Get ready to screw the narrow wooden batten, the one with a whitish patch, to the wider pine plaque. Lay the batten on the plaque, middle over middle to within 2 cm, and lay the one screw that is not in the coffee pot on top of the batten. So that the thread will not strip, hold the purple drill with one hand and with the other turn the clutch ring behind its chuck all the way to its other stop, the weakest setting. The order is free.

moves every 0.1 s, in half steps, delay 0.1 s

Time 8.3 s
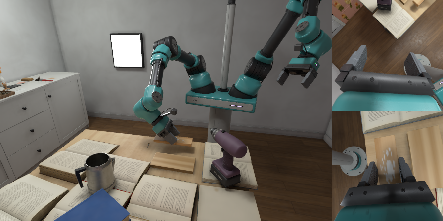C524 R508622441569571484477500403052 L625560445443574463461515591094

R505506406
R504504422500504500500
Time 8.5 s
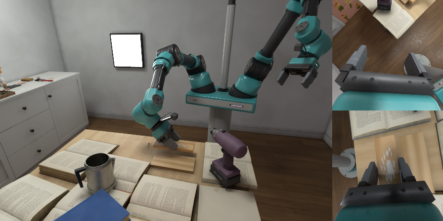C524 R509622430569571483476501403052 L625560445443574463461515591094

R503502435
R504502452
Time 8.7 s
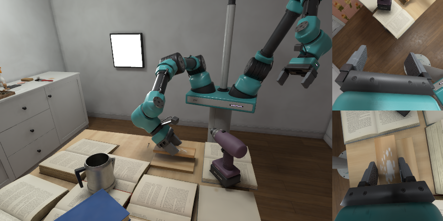C524 R509622422568571482474501403052 L625560445443574463461515591094

R504504475
R502502489
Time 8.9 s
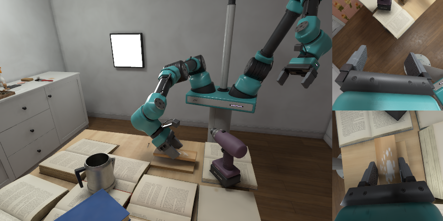C524 R510623418568571482474501403052 L625560445443574463461515591094

hold
hold
